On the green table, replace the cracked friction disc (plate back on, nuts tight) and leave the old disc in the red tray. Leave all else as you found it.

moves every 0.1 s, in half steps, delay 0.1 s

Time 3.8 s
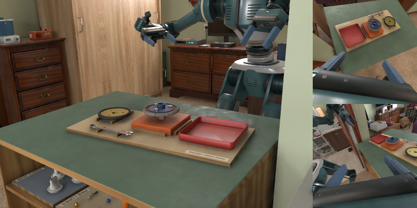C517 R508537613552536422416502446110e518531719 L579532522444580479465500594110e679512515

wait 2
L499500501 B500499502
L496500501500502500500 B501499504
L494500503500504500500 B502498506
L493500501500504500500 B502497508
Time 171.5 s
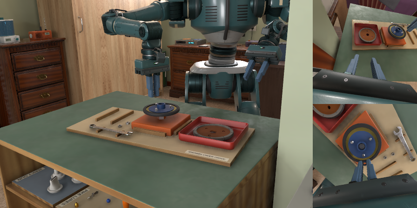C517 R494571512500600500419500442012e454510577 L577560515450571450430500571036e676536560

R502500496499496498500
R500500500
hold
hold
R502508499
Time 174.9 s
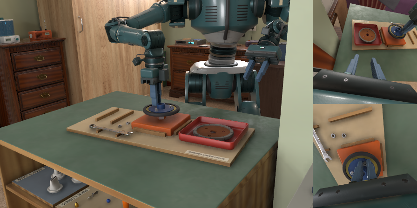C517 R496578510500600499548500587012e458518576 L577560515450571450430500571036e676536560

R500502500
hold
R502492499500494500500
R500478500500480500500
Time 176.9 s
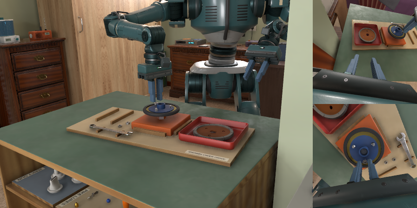C517 R496575510500600500428500431018e457513574 L577560515450571450430500571036e676536560

R500500500500390500500e499488498
R500500500500388500500 Le497506502
R500500500500388500500
R500500500500390500500
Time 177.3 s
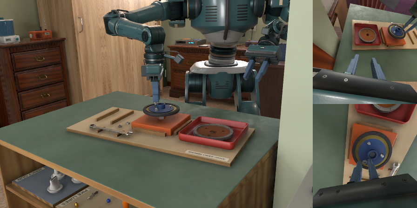C517 R496575510500600500503500400018e457511574 L577560515450571450430500571036e676536560

R500500500499390498500
R500500500499388498500
R500500500498388501500
R500500500498388501500
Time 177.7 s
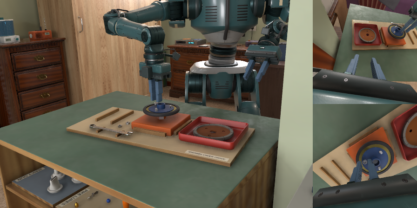C517 R496575511501600500575500434018e456510574 L577560515450571450430500571036e676537560

R500506500500406500500
R499518498500438500500
R500520500500466500500
R500510500500486500500
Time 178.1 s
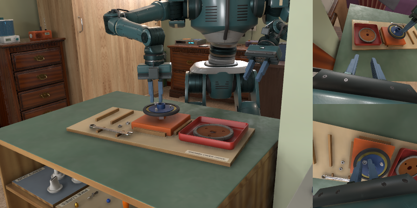C517 R496576510500600500600500495018e457510574 L577560515450571450430500571036e676537560

hold
hold
R500500500500500500489
hold
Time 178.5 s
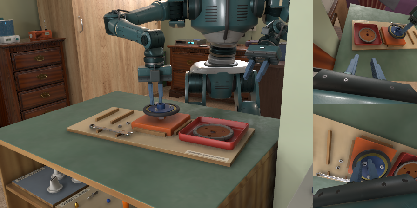C517 R496578510500600500600500502018e457511574 L577560515450571450430500571036e676537560

hold
hold
R501500502500526500500
R501500502500568500500
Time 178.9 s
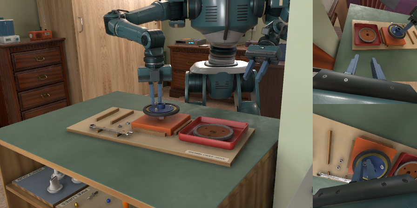C517 R496578510500600500600500502012e457511574 L577560515450571450430500571036e676537560

R501500502500596500500e501496497
R501500502502606499500
R501500502502608499500
R503500501502608499500
